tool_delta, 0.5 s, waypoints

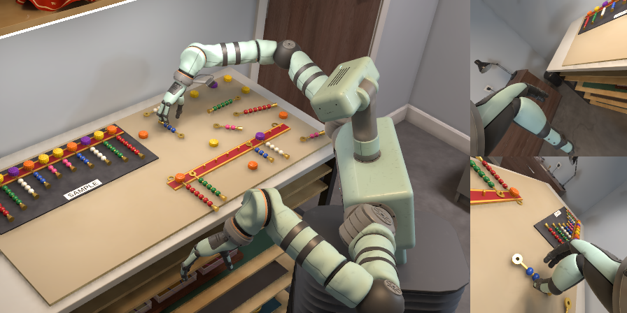R -93 1170 1686, 0 100 0, -70 0 -71, 33, tips 13 16 104, 18 62 105, 3 62 105. L 35 1046 952, 0 100 0, 96 0 27, 81, tips 13 10 103, 18 -89 104, 3 -90 105. Base. Camera 1227, 5 61 79, 100 -9 0

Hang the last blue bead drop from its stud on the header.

R499502524500500500489t500506500i500495500m500495500 L500500500 B500500500
